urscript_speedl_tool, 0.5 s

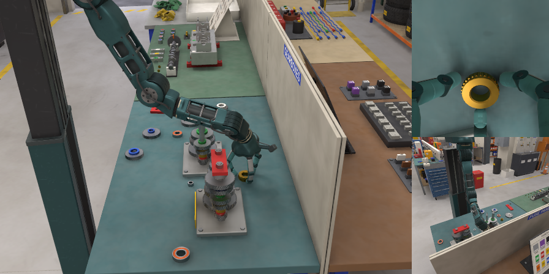R 107 895 1283, -1 100 0, -74 0 -67, 58, tips 0 -37 153, 32 19 152, -32 18 152. Base. Camera 914, -2 50 87, 100 4 0

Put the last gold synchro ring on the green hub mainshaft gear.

speedl(in_tool([0.000, 0.000, 0.000, 0.00, 0.00, 0.00]), a=5)
rq_move(197)
set_thumb([0.000, 0.027, 0.000])
set_index([-0.023, -0.012, 0.000])
set_middle([0.022, -0.014, 0.000])
set_base([0.000, 0.000, 0.000])
